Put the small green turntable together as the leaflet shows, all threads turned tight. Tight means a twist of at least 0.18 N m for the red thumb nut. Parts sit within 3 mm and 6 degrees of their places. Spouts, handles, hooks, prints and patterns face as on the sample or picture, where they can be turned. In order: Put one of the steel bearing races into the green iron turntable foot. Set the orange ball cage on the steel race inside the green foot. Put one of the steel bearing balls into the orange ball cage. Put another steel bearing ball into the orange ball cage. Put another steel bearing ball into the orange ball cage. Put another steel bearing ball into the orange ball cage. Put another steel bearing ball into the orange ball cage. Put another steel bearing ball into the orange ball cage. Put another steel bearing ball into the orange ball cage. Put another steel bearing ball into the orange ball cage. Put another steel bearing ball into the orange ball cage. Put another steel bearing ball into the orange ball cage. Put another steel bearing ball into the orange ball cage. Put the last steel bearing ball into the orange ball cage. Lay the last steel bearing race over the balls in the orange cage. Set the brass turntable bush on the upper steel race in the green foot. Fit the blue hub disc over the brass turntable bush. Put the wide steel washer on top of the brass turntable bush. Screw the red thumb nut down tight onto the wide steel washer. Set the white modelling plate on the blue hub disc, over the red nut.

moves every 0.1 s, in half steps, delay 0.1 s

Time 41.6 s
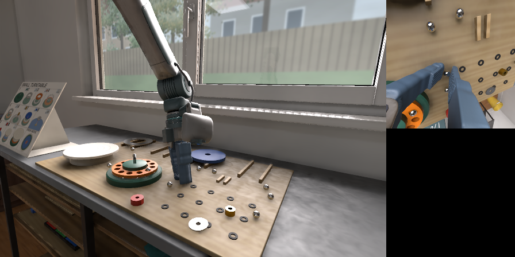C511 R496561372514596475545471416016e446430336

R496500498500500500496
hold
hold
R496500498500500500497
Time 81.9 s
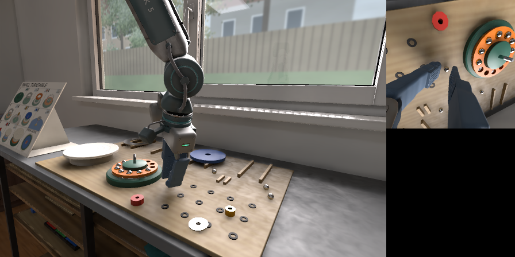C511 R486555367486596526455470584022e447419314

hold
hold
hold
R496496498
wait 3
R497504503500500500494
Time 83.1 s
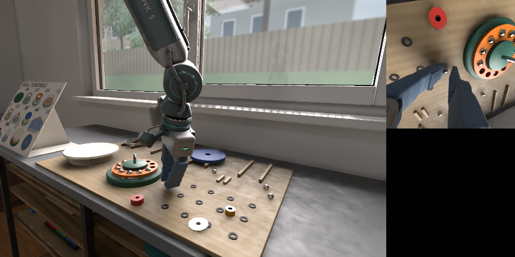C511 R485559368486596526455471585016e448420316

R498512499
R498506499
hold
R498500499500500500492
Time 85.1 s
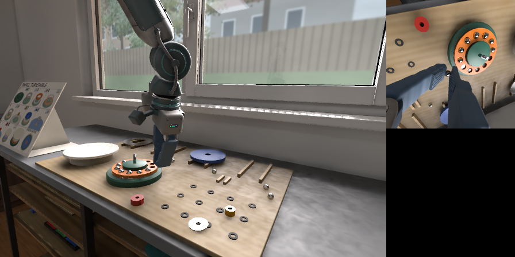C511 R477547374489597522455476586011e439415315

R415468568486500493500
R420472563487500494500
R427478557489500495500
R443504543493500496500
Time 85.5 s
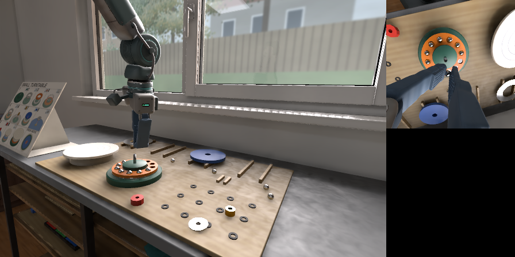C511 R460541388494599511453488588011e428413319

R461530527495500497500
R482550513
R494552504
R498542499
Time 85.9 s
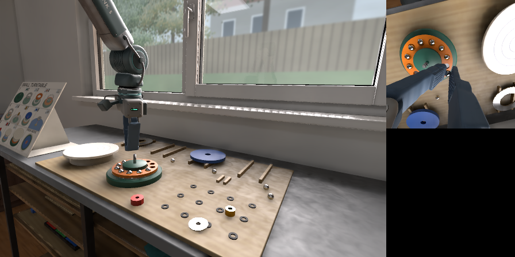C511 R453548394496600507453492588011e426416327

R499526497
R499512497
hold
hold
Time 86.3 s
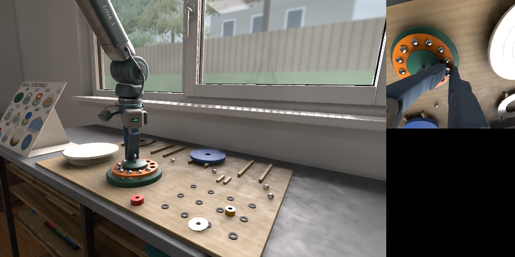C511 R453553394496600508453491588011e428419330

hold
R498498499500500500506
hold
hold
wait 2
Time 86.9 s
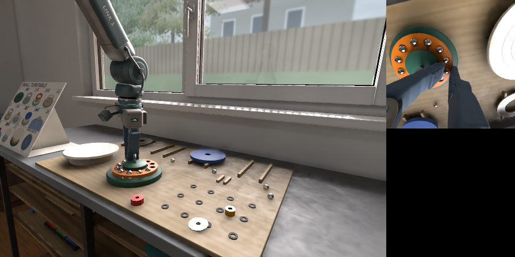C511 R453553394496600508453491588015e428419331

hold
R500486496
R504472497500502500500
R520452506504510502500
R539450520507520504505
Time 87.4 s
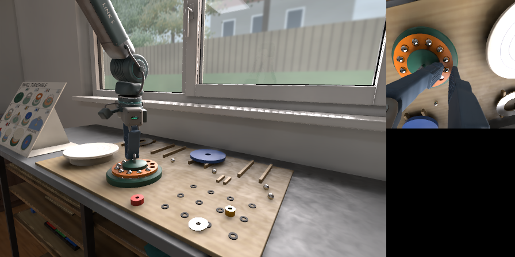C511 R453551394496600508453491588017e427418329

R567478537513534506500
R586512547517544505500
R593532549518548504500
R586530545518544502500
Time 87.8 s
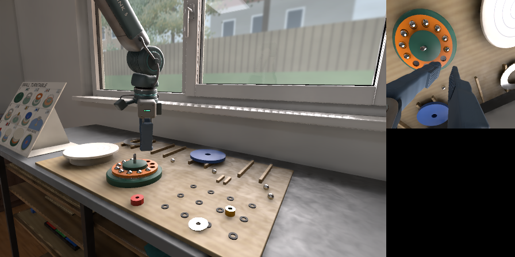C511 R466547401495598517474483595022e432419329

R569524537516538500500
R554520530512530499500
R532518518508518498500
R514516507504508498500
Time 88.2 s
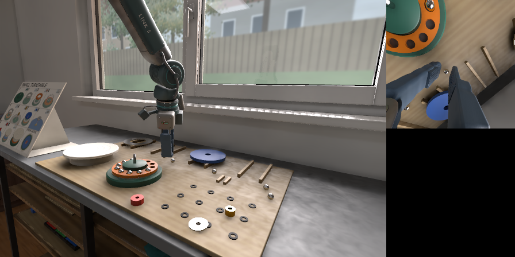C511 R481553409499596527501473596022e441425334

R504508502
hold
hold
hold
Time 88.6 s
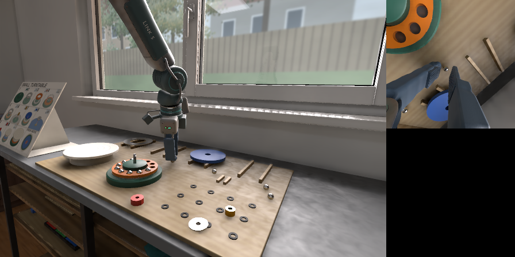C511 R483555410501596529504471596022e442427335

R498504500502500500494
R498512502
R498520502
R498522502
R498520500
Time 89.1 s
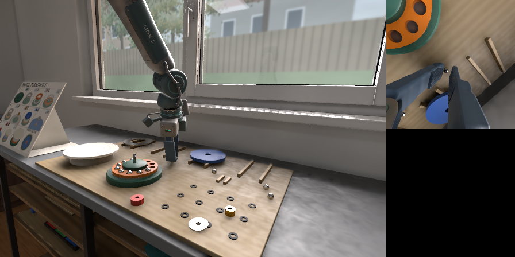C511 R483558411501596530504470595016e443428336

R498512500
R498504498
hold
hold
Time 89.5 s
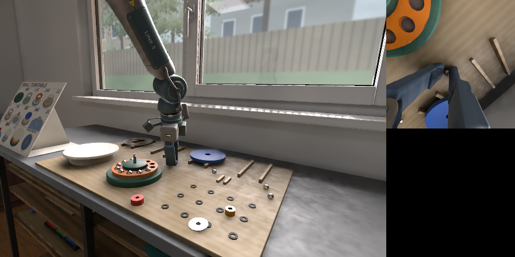C511 R483561411501596530504470595016e444430338

R498500500500500500492
hold
R498500498500500500493
hold
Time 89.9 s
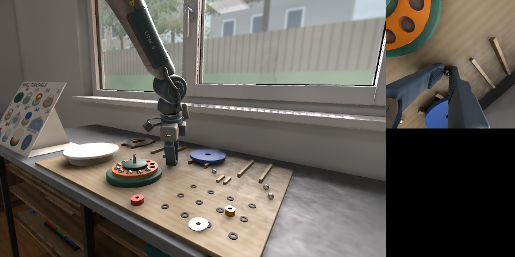C511 R483561411501596529504471595013e444430338

hold
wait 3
R496490498
R491480495498500500500
R478466484494500499500
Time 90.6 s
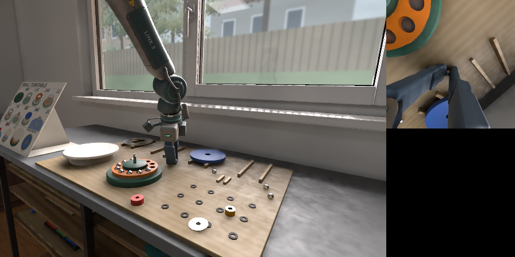C511 R483560411501596529504470595011e444429338

R459458472490500499500
R438458458484500500500
R425462449480500502500
R425470448480500502500
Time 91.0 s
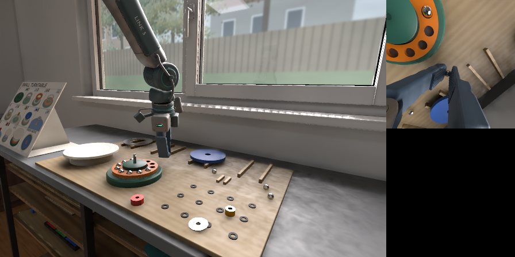C511 R476553406501597523504477597011e437423333

R432478453482500501500
R449500464486500501500
R466518476490500501500
R483526489
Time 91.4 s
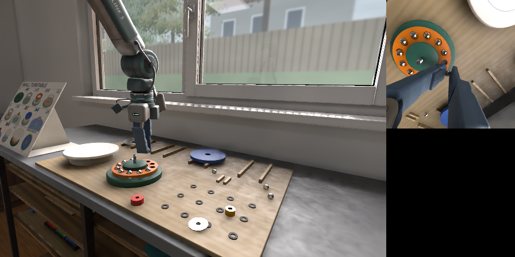C511 R462549397501599511504489599011e429418329

R492520495
hold
R498500498
hold
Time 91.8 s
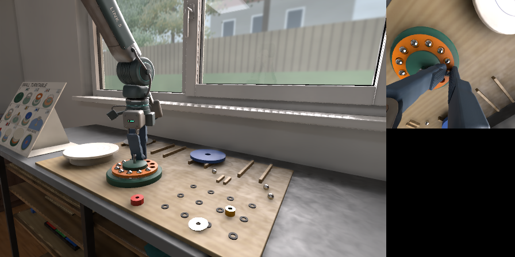C511 R460554395501600509505491599011e430420331

hold
R500498498500500500506
hold
hold
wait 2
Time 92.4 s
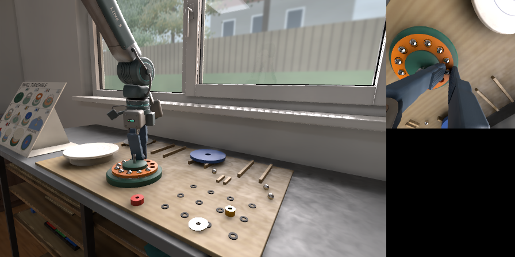C511 R460554396501600509505491599014e430420331

hold
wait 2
R498488494
R502474494
R517452491500504500500
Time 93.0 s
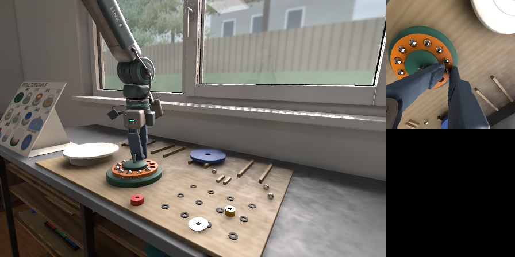C511 R460553396501600509505491599015e430419331

R540442492504510500505
R572466493508520499500
R596496491510526499500
R609516489510528499500
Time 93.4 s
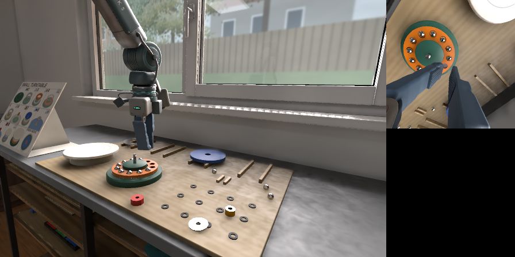C511 R468544394502599512512488599022e430417326

R612518488511530496500
R610518487511530495500
R609518487511530494500
R605518488511528494500
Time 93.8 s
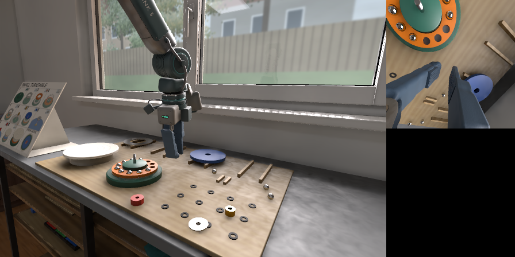C511 R491548392506598519532480593022e441421326

R598516489510526493500
R582512489508522494500
R564510491506518494500
R537512496504512495500
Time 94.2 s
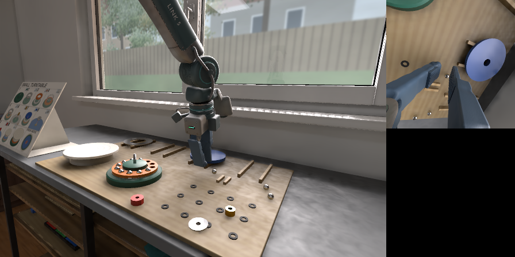C511 R512552390512596524547473584022e451426326

R516512499
R502508499
R499502498
hold
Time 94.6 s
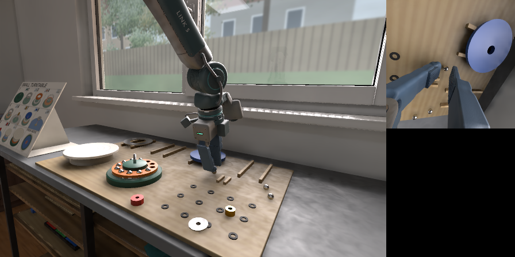C511 R517555390515596525551471581022e454429327

hold
hold
R498504501502500499494
R500512503
R500520503
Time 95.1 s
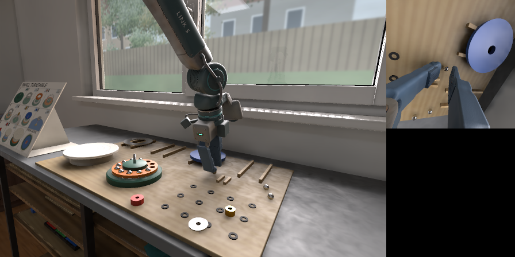C511 R517556390516596525551471581022e455429327

R498520501
R499518498
R499512498
hold
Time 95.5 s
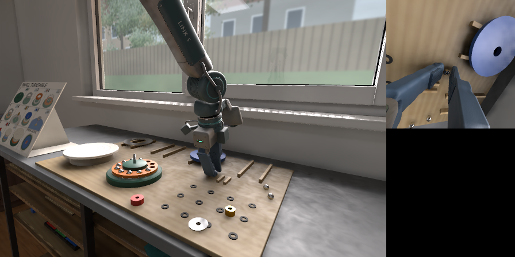C511 R518560390516596525551470581016e456431329

hold
R497502500500500500493
hold
hold
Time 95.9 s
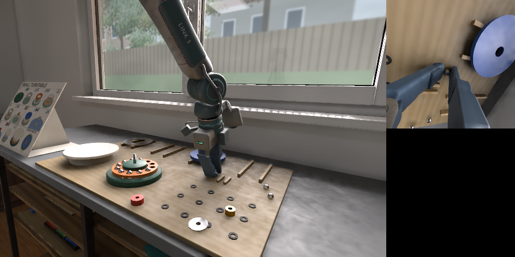C511 R518561390516596525551471581014e457431329

hold
hold
R497500500500500500497
hold
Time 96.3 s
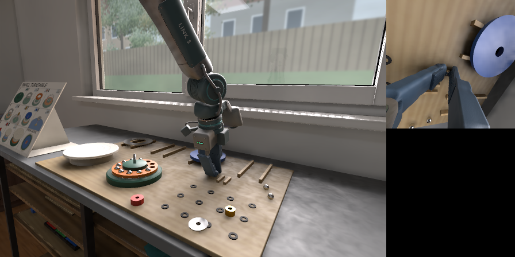C511 R518561390516596525551470581011e457431329

hold
R496488501
R488476501498502501500
R461466500496502501500
R430468501492500503500
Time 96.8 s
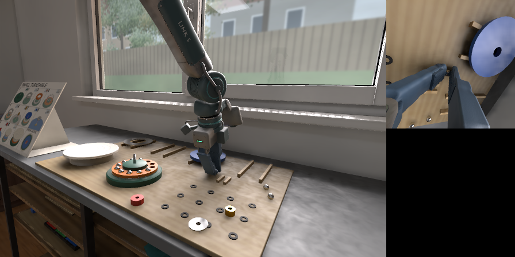C511 R517559391515596525552471581011e456430329

R402472504492498506500
R390480504489500508500
R386484504489500508500
R385484507489500508500
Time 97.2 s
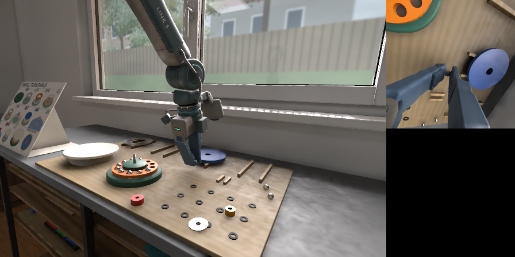C511 R499554391512597519552478582011e445424328

R388484507488500508500
R394486505488500508500
R410494503490500507500
R432502502494500506500
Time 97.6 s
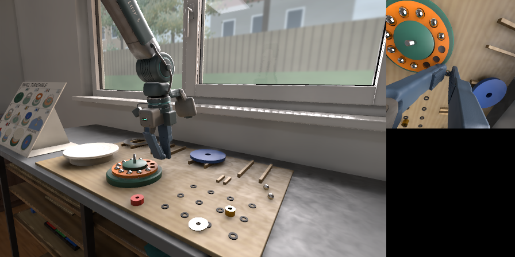C511 R477551393508599511553487584011e435420329

R460510501496500505500
R483514499
R496510501
hold
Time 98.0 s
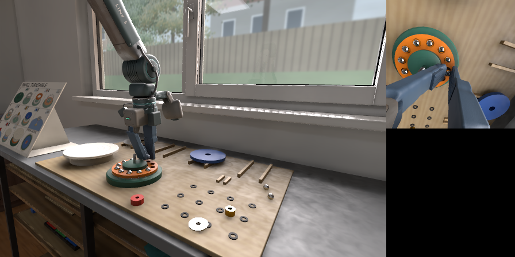C511 R467553393505600507554491584011e432420331

R499498498
hold
hold
hold
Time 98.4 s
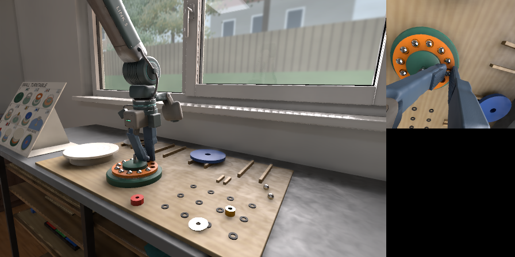C511 R467554393505600507554491584011e432420331

R501496497
R502496496
R505496497
hold
R501498497
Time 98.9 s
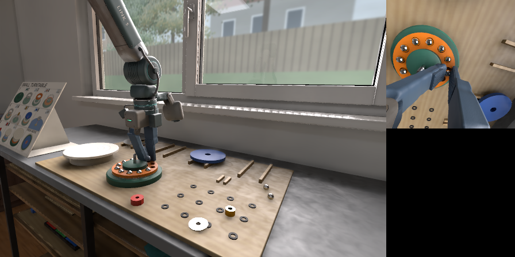C511 R468554393505600507554491584011e432420331

hold
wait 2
R499498498500500500506
hold
hold
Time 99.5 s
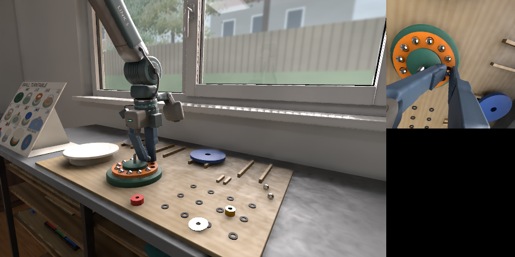C511 R468554392504600507554491584012e432420331

hold
hold
hold
hold
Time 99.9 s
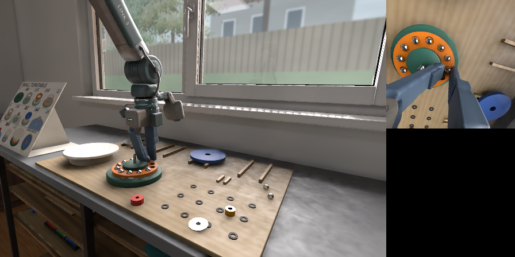C511 R468553393504600507554492584015e432420331

R499490496
R507480493502502499507
R534476482503508498500
R561480469505514497500
